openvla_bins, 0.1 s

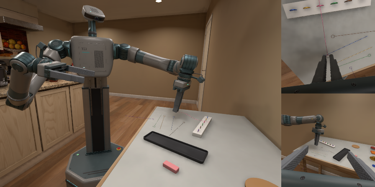R -229 -74 606, 98 20 8, 2 30 -95, 128. L 195 87 782, -17 93 32, -58 17 -80, 11. Camera 304, 2 -98 -22

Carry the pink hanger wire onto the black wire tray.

128 128 128 128 128 128 255 121 123 131 128 128 128 20
